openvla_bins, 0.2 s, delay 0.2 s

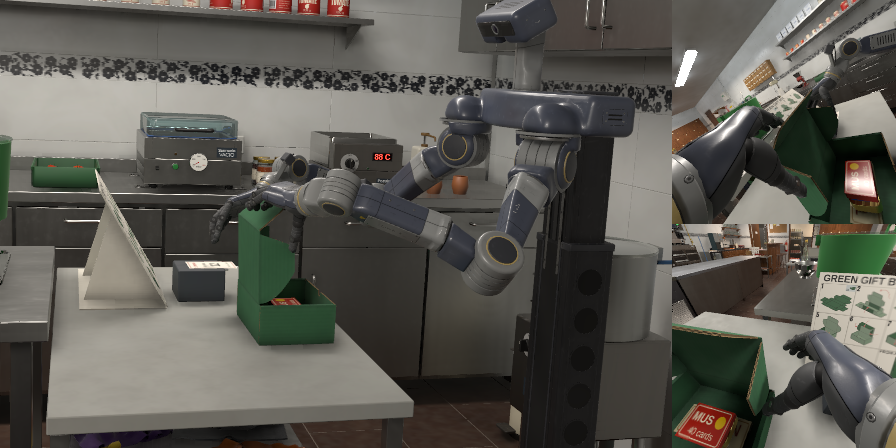R -213 29 2111, 0 88 -48, -96 -13 -23, 90, tips 15 -6 125, 21 99 126, 4 99 126, -13 100 122, -28 100 105. L -116 2 1881, -35 68 65, 55 70 -44, 96, tips 15 12 123, 21 -102 125, 4 -106 126, -12 -107 121, -27 -101 104. Base. Camera 544, 5 -99 -16

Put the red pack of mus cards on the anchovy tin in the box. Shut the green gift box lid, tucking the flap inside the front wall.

128 128 128 127 128 128 240 128 128 128 128 128 128 128 128 128 128 128 128 128 128 128 128 128 128 128 128 128 255 128 128 128 128 128 128 128 128 128 128 128 128 128 128 128 128 128 128
